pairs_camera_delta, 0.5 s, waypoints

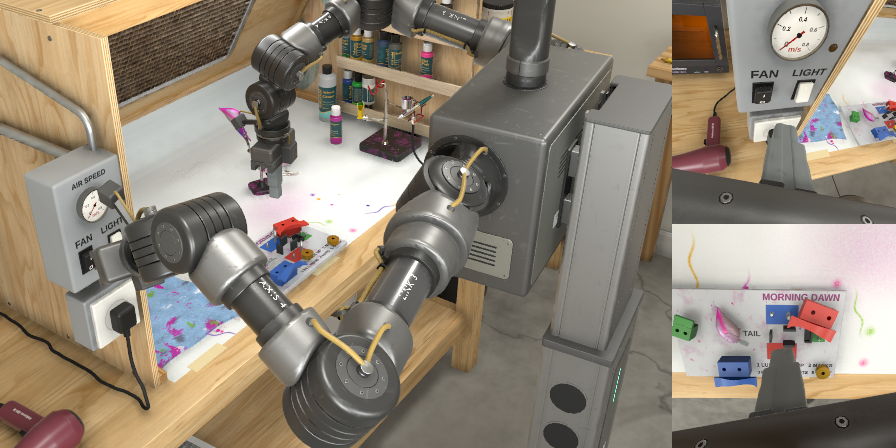R -122 -66 1756, 1 84 54, 37 -50 78, 0. L -294 50 1203, -44 12 89, 84 -29 46, 0. Base. Camera 1025, -1 -85 -53

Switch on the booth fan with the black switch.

R: position x=+0 y=+0 z=+0 | L: position x=-35 y=+3 z=+28 rotation rx=+0.0 ry=-0.2 rz=+0.0 | base forward=+0 left=+0 turn_left=+0.0
